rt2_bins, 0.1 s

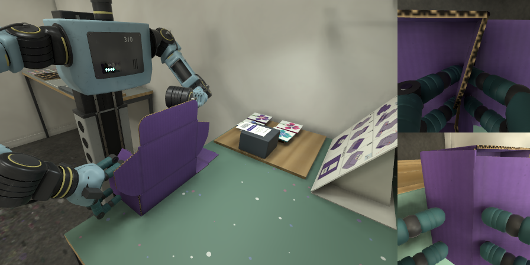R 416 -221 59, -1 78 -62, -1 62 78, 29, tips 19 -23 109, 19 23 109, -19 23 109, -19 -23 109. L 412 -20 22, 0 -7 -100, -2 100 -7, 0, tips 18 6 130, 19 -8 130, -19 -7 130, -19 7 130. Base. Camera 803 -405 416, -55 70 -45, 77 63 3

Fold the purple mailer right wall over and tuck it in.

0 128 131 127 109 128 128 187 128 128 128 128 128 128 128 128 128 128 128 128 128 128 128 128 128 128 255 128 128 128 128 128 128 128 128 128 128 128 128 128 128 128
